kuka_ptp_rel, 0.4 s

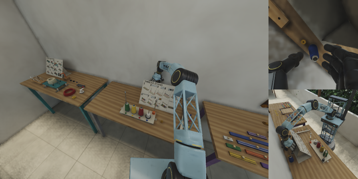R joints 12 59 21 52 -12 70 -115, 955 -23 141, 1 12 -99, -46 88 11, 57, tips 0 -41 175, 30 39 178, 0 39 178, -30 39 178. Torso joints 488. Base. Camera 26 206 828, 77 3 -64, 3 -100 0

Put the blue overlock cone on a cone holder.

PTP_REL {A1 1.43, A2 1.18, A3 2.00, A4 2.01, A5 0.07, A6 -3.01, A7 -5.86}
GRIP(57.9)
